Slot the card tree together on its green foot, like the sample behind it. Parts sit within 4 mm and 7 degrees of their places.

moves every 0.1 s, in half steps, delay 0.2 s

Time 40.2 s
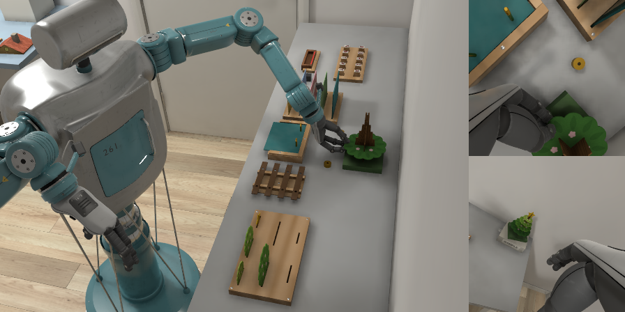C540 R425684407500600500580500440096t515488623i521606624m504606625e346677415 L567765567591535477534407489002t517452621i522436627m504434625e494687619

Lt500499500i500498500m500501500
Li500497500
Li500496500
Lm500501500
hold
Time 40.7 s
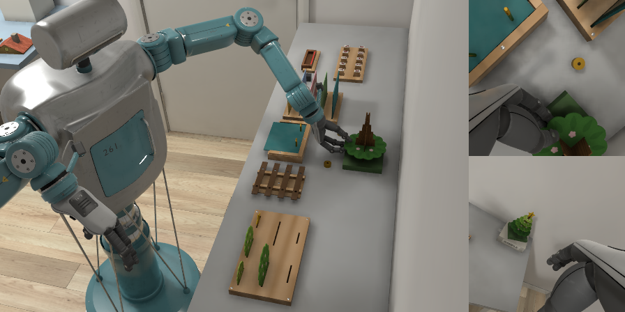C540 R425684407500600500580500440096t515488623i521606624m504606625e346677415 L567765567591535477534407490009t516456623i522433627m504433625e494687619

hold
L485500504t499516501i499505498m500501500
L472498507t499517501
L465488505496496501500t499514501
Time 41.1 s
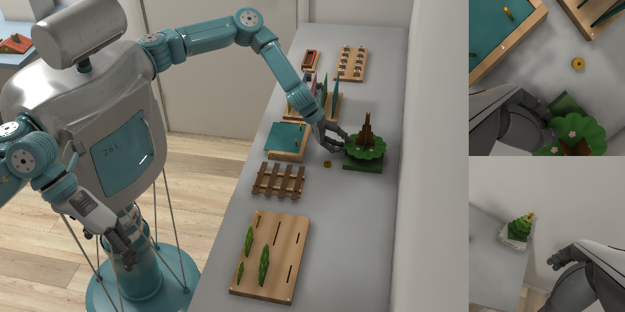C540 R425684407500600500580500440096t515488623i521606624m504606625e346677415 L567765567591535477534407489009t516456623i522430627m504434625e494687619

L463472496491492502500
L465438472484484505500
L464414449473474508500
L459426426462462510500
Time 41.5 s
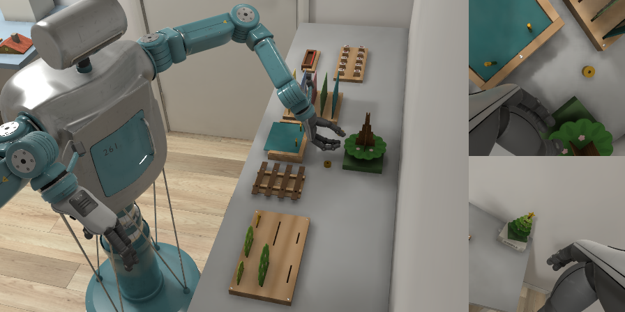C540 R425684407500600500580500440096t515488623i521606624m504606625e346677415 L559761567591536479535407495022t515472624i521435625m504435625e491687624

L453456412453454512500
L450478405450452514500
L447488404450450514500e524498453
L447492404449450513500e525500444
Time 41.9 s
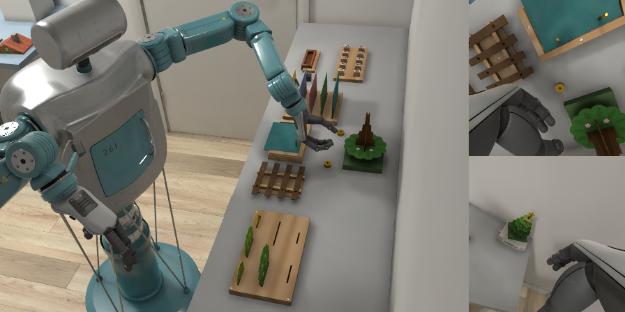C540 R425684407500600500580500440096t515488623i521606624m504606625e346677415 L550747551592539495538413532023t515472624i521435625m504435625e492684623

L448492403447450514500
L448492406447450514500
L449490407447450514500
L448490406447450514500
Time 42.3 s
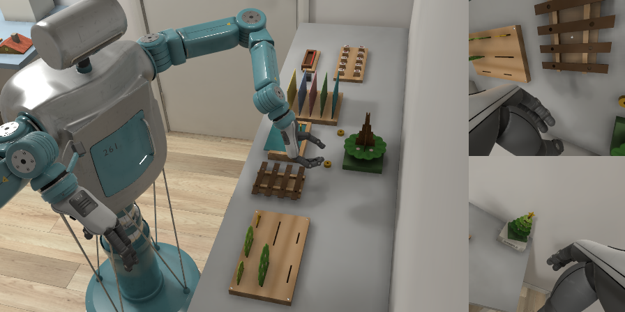C540 R425684407500600500580500440096t515488623i521606624m504606625e346677415 L539746532586549511527437573023t515472624i521435625m504435625e497685611

L448490406447450514500
L449490407447450514500e509526421
L450490409447450514500e504530418
L449490407447450514500e498534414
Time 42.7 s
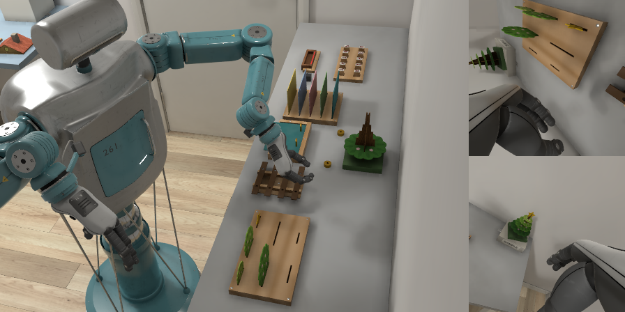C540 R425684407500600500580500440096t515488623i521606624m504606625e346677415 L527744512575563520499471596023t515472624i521435625m504435625e501690597

L450492409448450516500e492538409
L449492410450450514500e484538406
L449492410449450513500e475540405
L449490410448450511500e465540402
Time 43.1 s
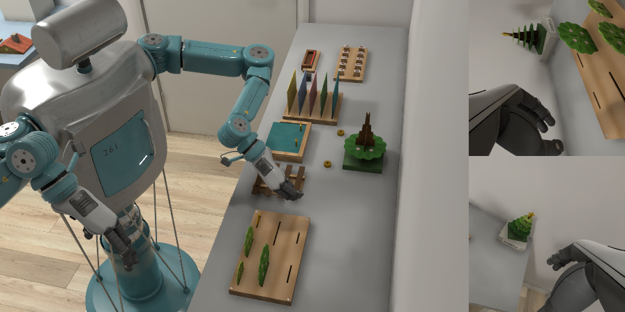C540 R425684407500600500580500440096t515488623i521606624m504606625e346677415 L515743490558580518461508592023t515472624i521435625m504435625e500699574

L449492410447450514500e457538404
L447494412447450514500e447536404
L450498415449452513500e438536406
L455516424455456511500e434536417
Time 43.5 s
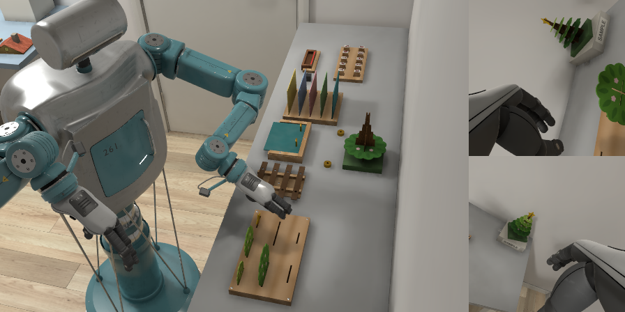C540 R425684407500600500580500440096t515488623i521606624m504606625e346677415 L505741473546588506432531567023t515472624i521435625m504435625e494705558

L462532436462462510500e436534433
L471526454472474507500
L483512472483484504500
L493504488
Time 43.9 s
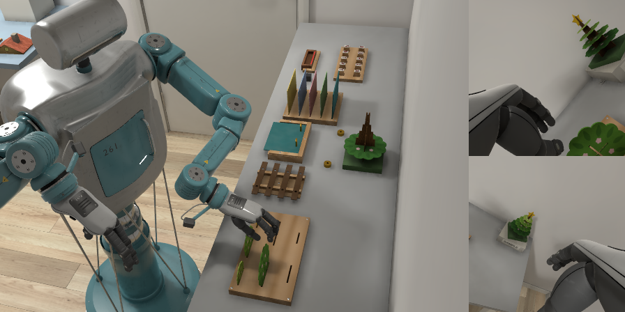C540 R425684407500600500580500440096t515488623i521606624m504606625e346677415 L495745458539592492414540532023t515472624i521435625m504435625e480712541

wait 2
L500500500
hold
L499500498499500498500t500502500i500497500m500497500
L498504494e499494496
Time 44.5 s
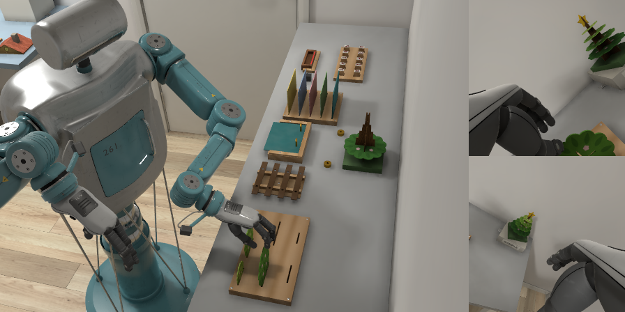C540 R425684407500600500580500440096t515488623i521606624m504606625e346677415 L494746455539592489412540526023t515472624i521435625m504435625e476714537

L495516494i500498500e499492496
L495532497e498500497
L496542501e494512502
L495540504e492516503
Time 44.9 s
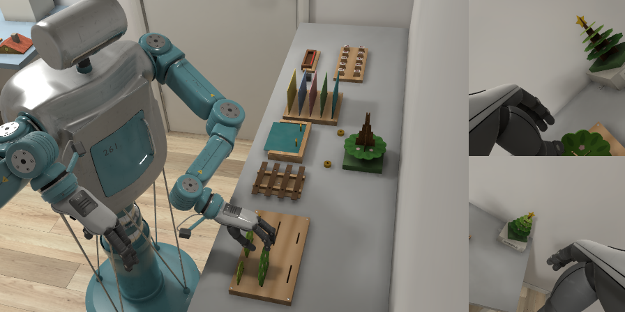C540 R425684407500600500580500440096t515488623i521606624m504606625e346677415 L493748454540591488413541526027t515474624i521432625m504432625e476713536

L496526501
hold
hold
L500500500
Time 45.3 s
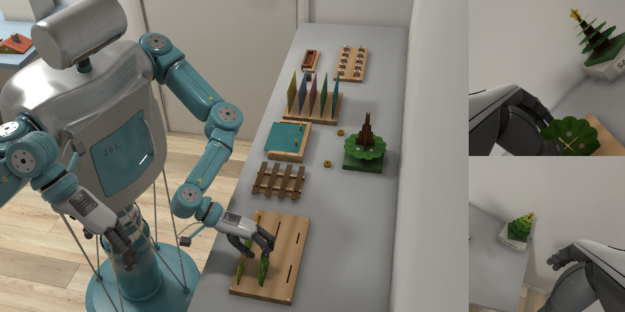C540 R425684407500600500580500440096t515488623i521606624m504606625e346677415 L492755454539591489413541526027t515474624i521432625m504432625e474716536

hold
Lt500493500i500504500m500504500
Lt500490499i501504500m500504501
Lt501487497i501504500m500504500
Lt501486496i501504500m500503500
Lt502488497i500504500
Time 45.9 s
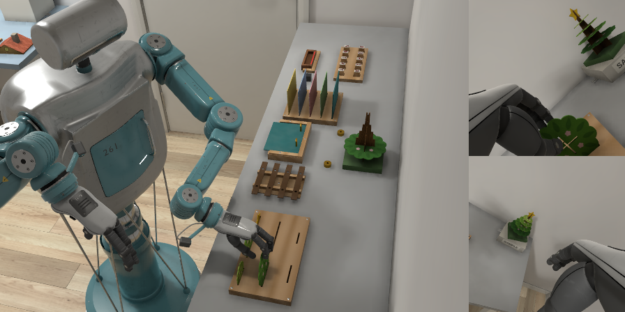C540 R425684407500600500580500440096t515488623i521606624m504606625e346677415 L492755454539591489413541526019t515469624i521435625m504435625e474716536

Lt502490497i500504500
Lt502491497i500504500
Lt502491497
Lt501491497i499504500
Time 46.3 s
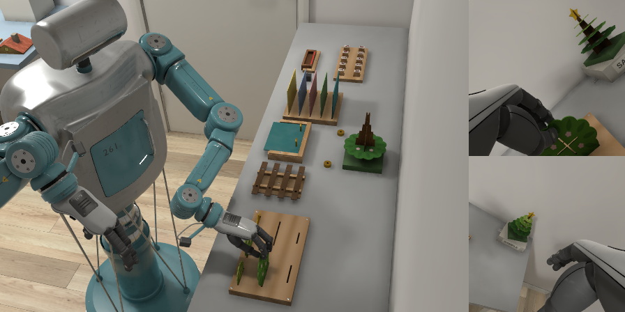C540 R425684407500600500580500440096t515488623i521606624m504606625e346677415 L492755454539591489413541526000t517453620i522439626m504437625e474716536

Lt501491497i499504500
Li498504500m500502500
Lt500491496i499505499
Lt501491496i499506499m501504499
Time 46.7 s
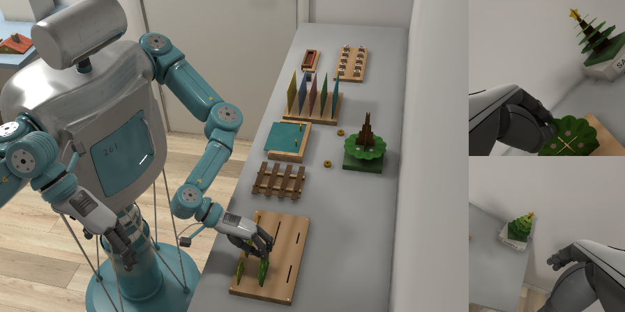C540 R425684407500600500580500440096t515488623i521606624m504606625e346677415 L492755454539591489413541526000t518449619i522438627m504437626e474716536

Li500507498m501505498
L504490505503502500500
L508470514507508499500
L526450526515516496500
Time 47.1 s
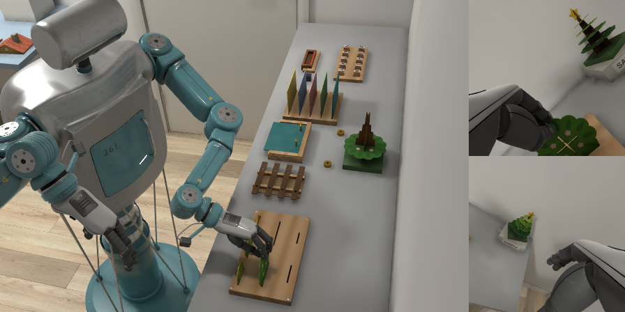C540 R425684407500600500580500440096t515488623i521606624m504606625e346677415 L492755455539591489413541527000t518448620i521438627m505437626e474716536

L548434538527526492500
L580426546537536488500e573434559
L608428549544544488500e574424574
L609442556548548487500e565428581
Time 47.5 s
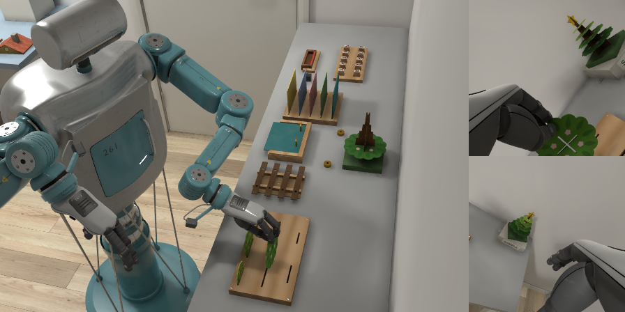C540 R425684407500600500580500440096t515488623i521606624m504606625e346677415 L500744461542591496420540544000t518448620i521437627m505438626e482710542

L587460564551550487500
L565478571551552487500
L550486575550552486500
L542492579550550486500
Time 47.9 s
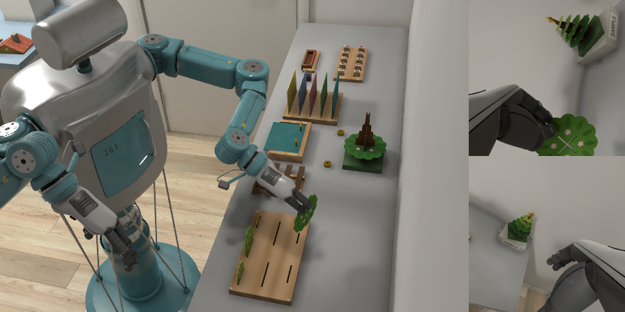C540 R425684407500600500580500440096t515488623i521606624m504606625e346677415 L522733476554584512449520584000t518448620i521437627m505438626e498694563

L538496580550550486500e516460577
L538496580550550486500e510458574
L539494581550550486500
L539496581553550486500
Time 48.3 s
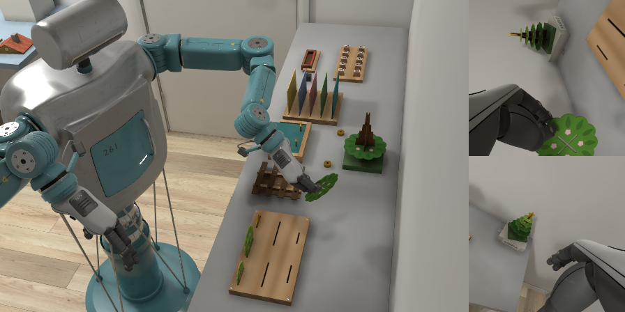C540 R425684407500600500580500440096t515488623i521606624m504606625e346677415 L530731491566573517480495598000t518448620i521437627m505438626e501688576

L539494581553550486500
L539494581550550486500
L540494583550552486500
L540494583552552484500
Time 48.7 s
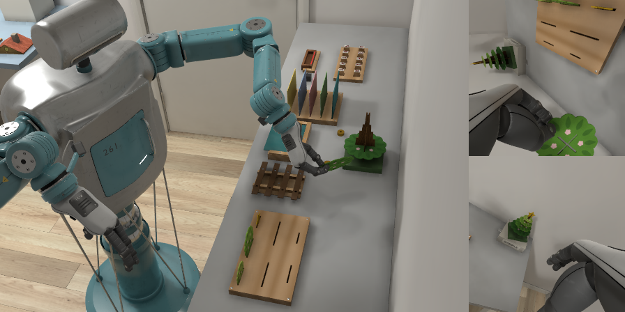C540 R425684407500600500580500440096t515488623i521606624m504606625e346677415 L540729510581557514517455588000t518448620i521437627m505438626e501680594

L542494584552550484500
L542494584553550486500e488482546
L542494584553550486500
L540492583550550486500
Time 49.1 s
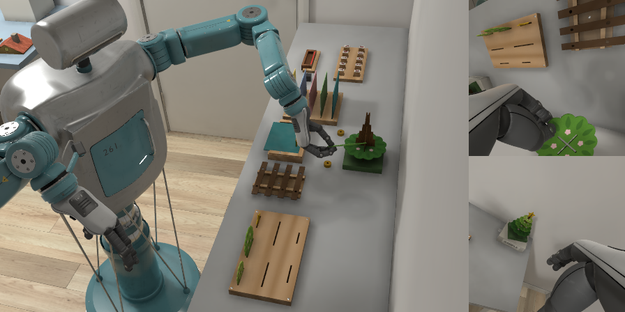C540 R425684407500600500580500440096t515488623i521606624m504606625e346677415 L548728525588547503536428560000t518448620i521437627m505438626e499678603

L542494584550550486500
L544498578547548485500
L546506563540540489500
L542512543529530492500
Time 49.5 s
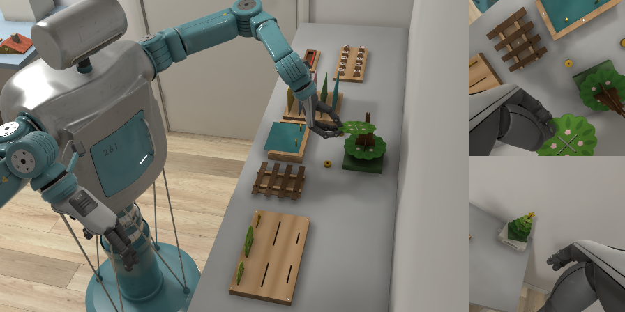C540 R425684407500600500580500440096t515488623i521606624m504606625e346677415 L556726542591539485541410516000t518448620i521437627m505438626e496676613

L532514523521518494500
L519510511510510497500
L508504504504504499500
hold
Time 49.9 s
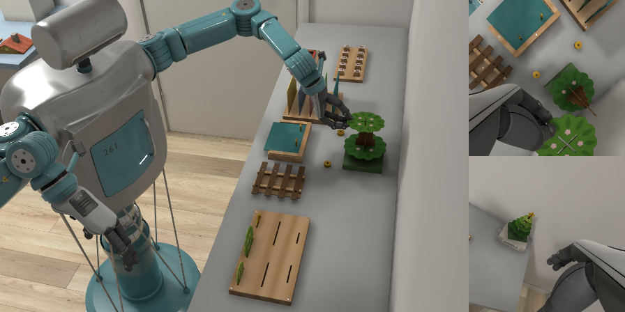C540 R425684407500600500580500440096t515488623i521606624m504606625e346677415 L564728550589538475537408490000t518448620i521437627m505438626e495677616

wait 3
L499500498
hold
L499500498
hold
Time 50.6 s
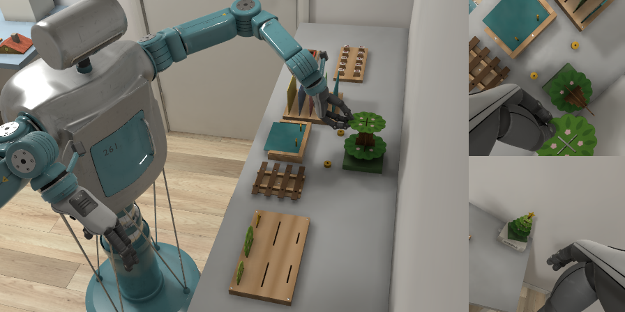C540 R425684407500600500580500440096t515488623i521606624m504606625e346677415 L565729550589538475537408489000t518448620i521437627m505438626e495677616

hold
L503502508
L507502518502500499500
L510504535503500498500
L513504548505500496500e487500528
L514504556506500495500
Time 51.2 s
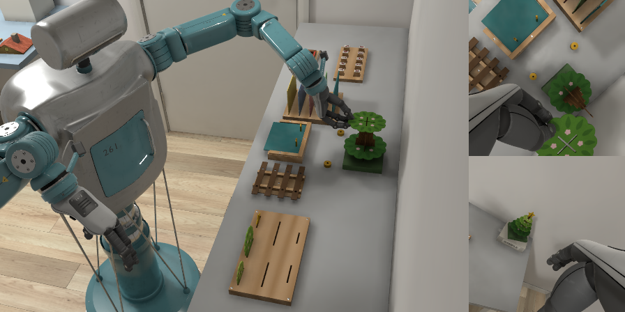C540 R425684407500600500580500440096t515488623i521606624m504606625e346677415 L565729552589538475537408489000t518448620i521437627m505438626e495678617

L514504553506502495500
L511506540
L509508524503500498500
L503510510
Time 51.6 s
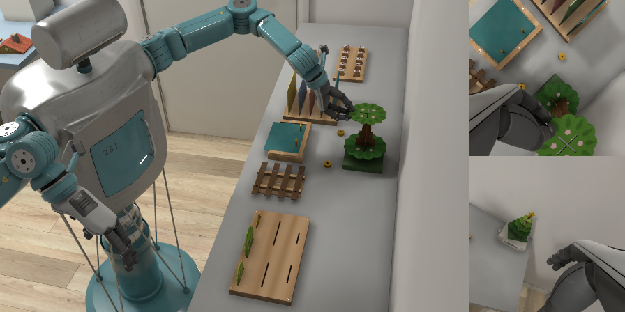C540 R425684407500600500580500440096t515488623i521606624m504606625e346677415 L568730562590537476534407485000t518448620i521437627m505438626e492679623

L500512503
L500510500
L500508500
hold
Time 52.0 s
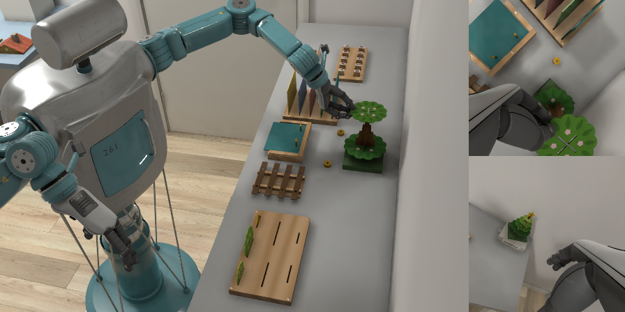C540 R425684407500600500580500440096t515488623i521606624m504606625e346677415 L569732566590536476533407483000t518448620i521437627m505438626e491680624

hold
hold
L500494500
L500490500
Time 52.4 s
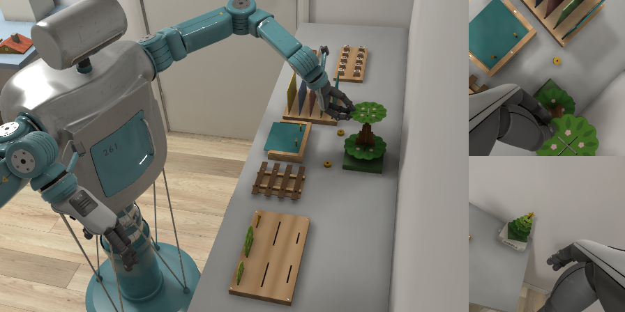C540 R425684407500600500580500440096t515488623i521606624m504606625e346677415 L569733566590536476533407484000t518448620i521437627m505438626e491680624

L502490499
L502494499
L500498500
L500502500
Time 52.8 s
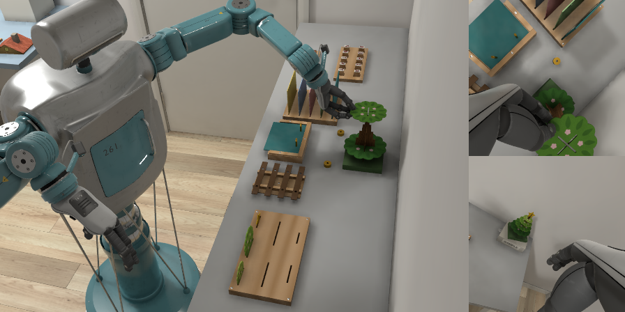C540 R425684407500600500580500440096t515488623i521606624m504606625e346677415 L569731566590536476533407483000t518448620i521437627m505438626e491680625

L501506502
L500508500
L500508500
L500506500
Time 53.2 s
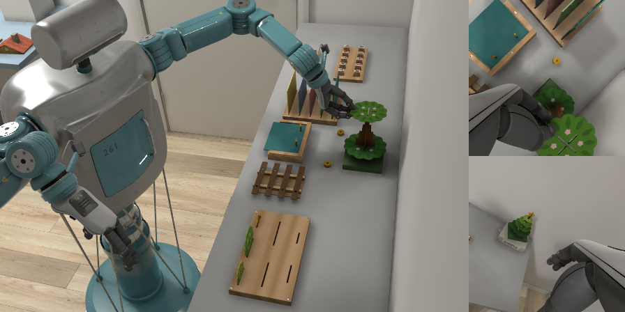C540 R425684407500600500580500440096t515488623i521606624m504606625e346677415 L569732566590536476533407483000t518448620i521437627m505438626e491680624

hold
hold
hold
hold
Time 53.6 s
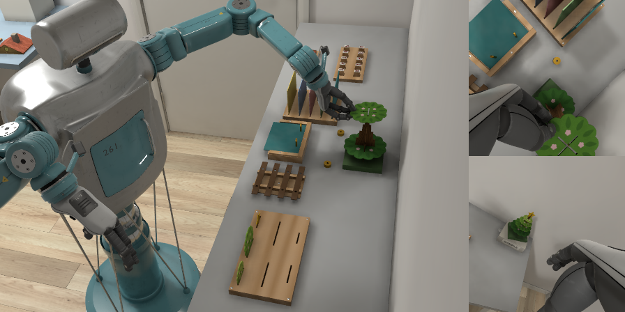C540 R425684407500600500580500440096t515488623i521606624m504606625e346677415 L569733566590536476533407484000t518448620i521437627m505438626e491680624

Lm499500500
L500502500m499500499
Lt502492496m498500499
Lm499502498
Lm500504498
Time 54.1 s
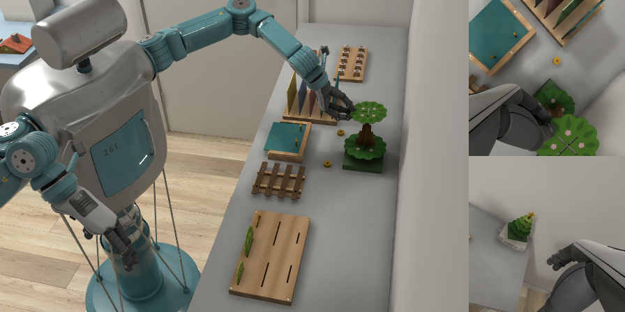C540 R425684407500600500580500440096t515488623i521606624m504606625e346677415 L569733566590536476533407484000t518448619i521437627m504436626e491680624

Lm501505499
hold
L500498500
L500492500
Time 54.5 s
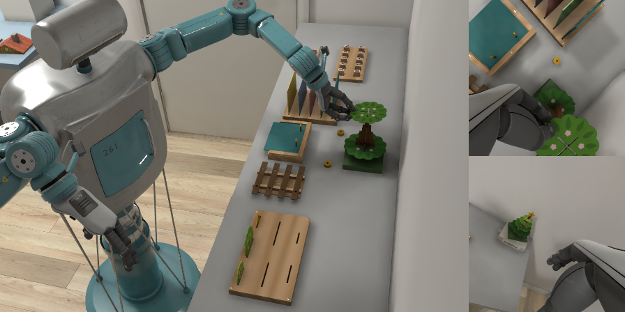C540 R425684407500600500580500440096t515488623i521606624m504606625e346677415 L569733566590536476533407484000t518448619i521437627m503437625e491680624

L501490502
L500492500
L500496500
hold
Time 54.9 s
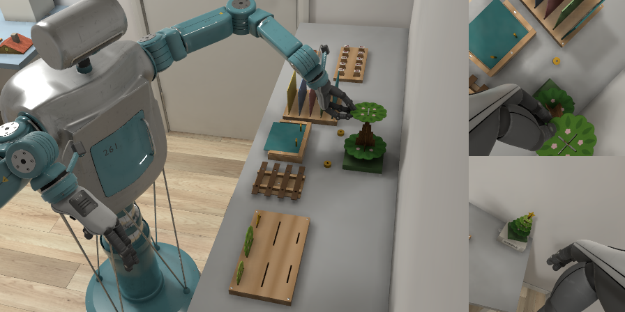C540 R425684407500600500580500440096t515488623i521606624m504606625e346677415 L569732566590536476533407483000t519448620i521437628m504438625e491680625

L500502500
L500506500
L500508500
L500508500
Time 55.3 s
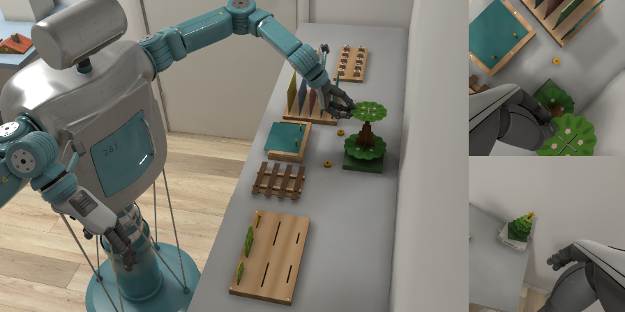C540 R425684407500600500580500440096t515488623i521606624m504606625e346677415 L569732566590536476533407484000t519448620i521437628m504438625e491680625

hold
hold
hold
L500508500503500500500
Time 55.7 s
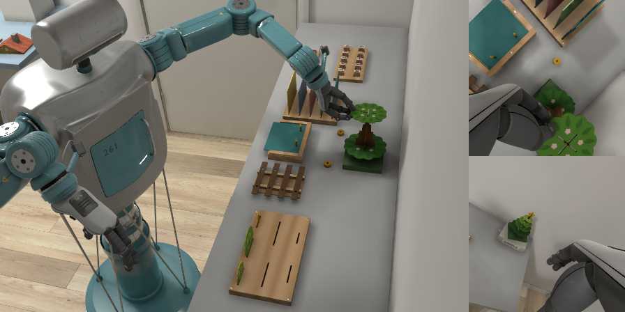C540 R425684407500600500580500440096t515488623i521606624m504606625e346677415 L569733566590536476533407484000t519448620i521437628m504438625e491680624

L500518500504500499500
L500526500506502498500
L500528500506502498500
L499524498
L500516500503500500500
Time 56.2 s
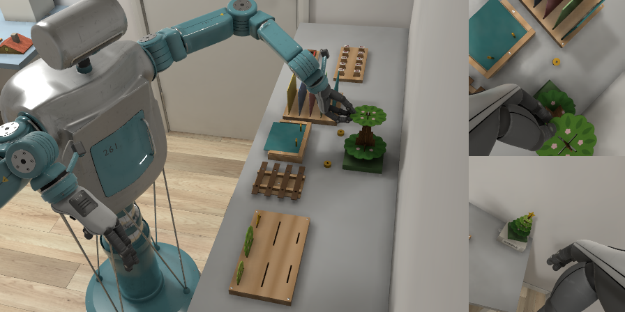C540 R425684407500600500580500440096t515488623i521606624m504606625e346677415 L569736566590536477532407481000t519448620i521437628m504438625e492681624

L500510500
L500508500
hold
hold
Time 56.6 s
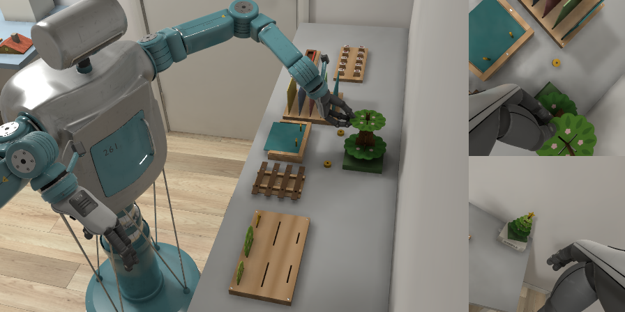C540 R425684407500600500580500440096t515488623i521606624m504606625e346677415 L569740566590536477532408478000t519448620i521437628m504438625e492682622

hold
hold
L500506500
L500514500
L500528500
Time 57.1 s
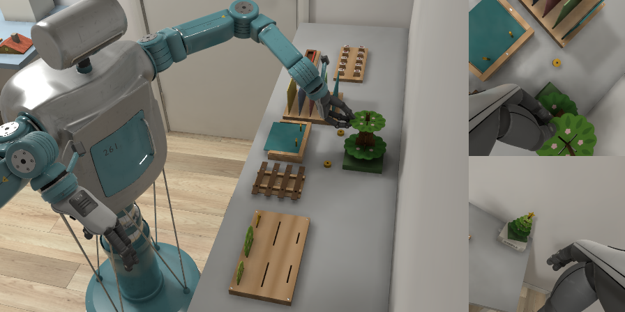C540 R425684407500600500580500440096t515488623i521606624m504606625e346677415 L569741566590536477532408478000t519448620i521437628m504438625e492682622

L500538500e505504491
L500550500e507506487
L500552500
L498546501
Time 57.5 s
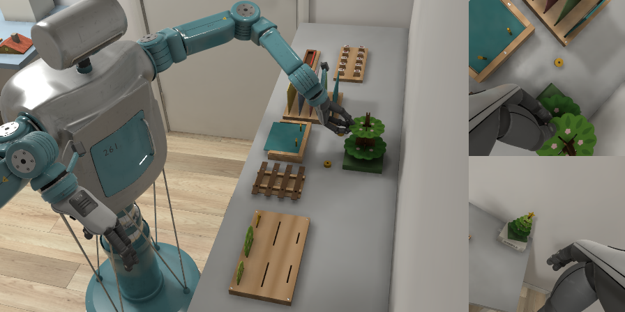C540 R425684407500600500580500440096t515488623i521606624m504606625e346677415 L569747566590536477532408478000t519448620i521437628m504438625e493683621

L500534500
L500524500
L500516500
hold
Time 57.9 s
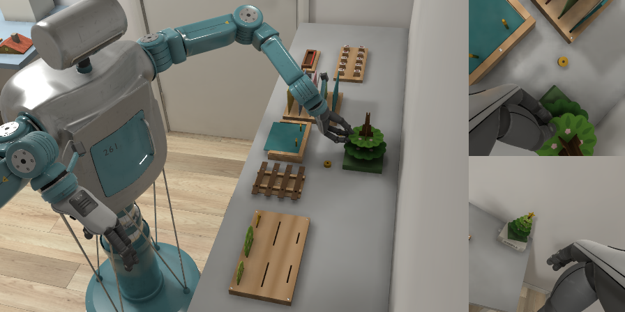C540 R425684407500600500580500440096t515488623i521606624m504606625e346677415 L569756566590536477532408478000t519448620i521437628m504438625e494685619

L500502500
hold
hold
Lt497512505i499496500m500498500
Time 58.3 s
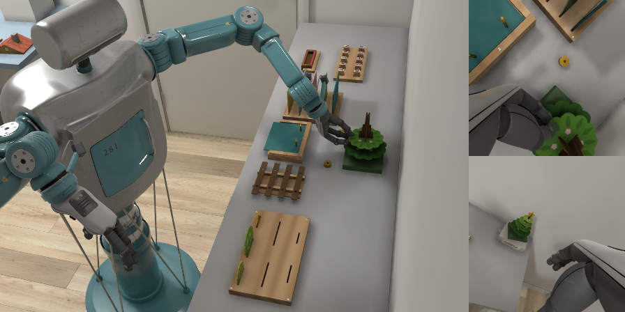C540 R425684407500600500580500440096t515488623i521606624m504606625e346677415 L569757566590536477532408478000t519448620i521437627m504438625e495686618

Lt495516505m500496500
Lt495516505i498496500m500496500
Lt498506502i500496500m500499500
Lt501496499i501496500m500501500
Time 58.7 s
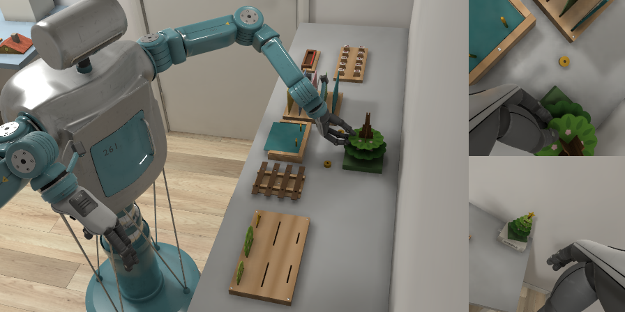C540 R425684407500600500580500440096t515488623i521606624m504606625e346677415 L569757566590536477532408478010t515459624i520434627m504436625e495686618

Lt502492498i501496500
Lt502493498i501497500
hold
Li500500499
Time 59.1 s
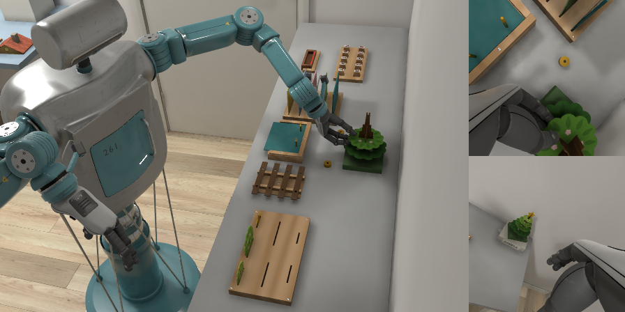C540 R425684407500600500580500440096t515488623i521606624m504606625e346677415 L569757566590536477532408478010t515458624i521429627m504436625e495686618

hold
Li500502499
Li500503499
Li500503499
L490500500499498498500t499517501i500504499m501498500
L473500501497496500500
L451490496490490503500
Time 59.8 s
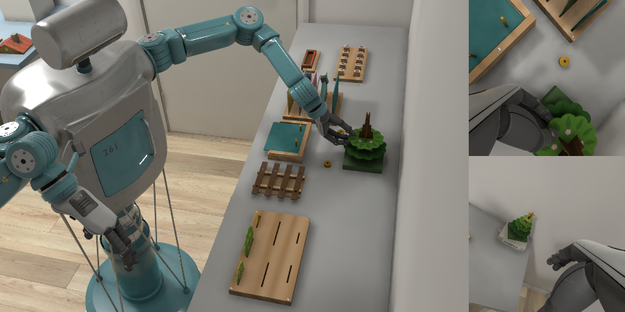C540 R425684407500600500580500440096t515488623i521606624m504606625e346677415 L569757566590536477532408479007t516456623i521432626m504436625e495686618

L431470484478480505500
L420458464467468506500
L419456444456458509500
L425468429449452513500
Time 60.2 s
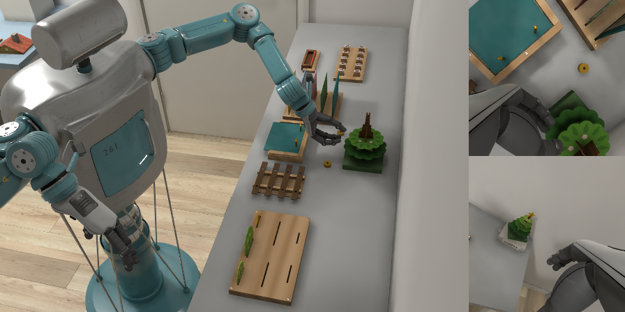C540 R425684407500600500580500440096t515488623i521606624m504606625e346677415 L557754564592536483535407493023t515472624i521434625m505434625e492686623

L435484422447450514500e514496476
L442494421446448512500e518498468
L443496422446448512500e518504462
L440496422444448514500
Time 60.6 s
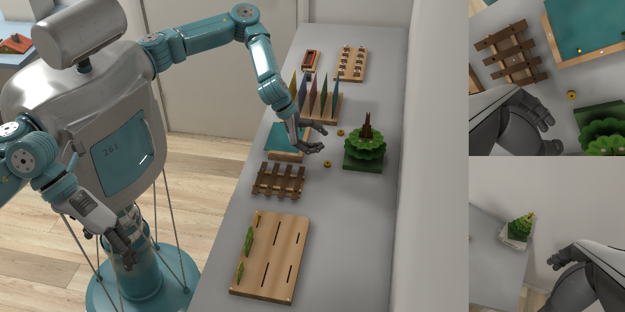C540 R425684407500600500580500440096t515488623i521606624m504606625e346677415 L541748548591542504536418544023t515472624i521434625m505434625e494685620

L443496422444448514500
L443496422444448514500
L443496422446448512500
L445494424446448512500
